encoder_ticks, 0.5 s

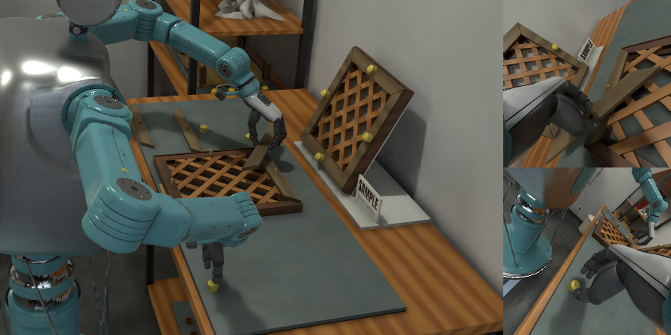R joints 86 103 -100 130 114 -50 -71, 293 -335 59, 0 0 -100, 17 99 0, 32, tips 16 23 124, 24 70 125, 6 70 125. L joints 98 37 -100 92 72 -43 23, 598 110 84, 1 0 -100, -76 65 0, 26, tips 15 -25 124, 21 -67 125, 4 -67 126. Torso joints 220. Base. Camera -177 -1454 965, 38 79 -48, 92 -39 8
3022,3221,912,3526,3342,1485,1237,32,16,23,124,24,70,125,6,70,125,3167,2466,913,3098,2870,1557,2310,26,15,-25,124,21,-67,125,4,-67,126,220,0,0,2048

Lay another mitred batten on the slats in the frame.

3022,3220,913,3526,3341,1484,1237,32,16,23,124,24,71,125,6,71,125,3112,2615,984,3182,3245,1476,1606,12,16,-38,121,20,-58,123,4,-62,124,220,0,0,2048
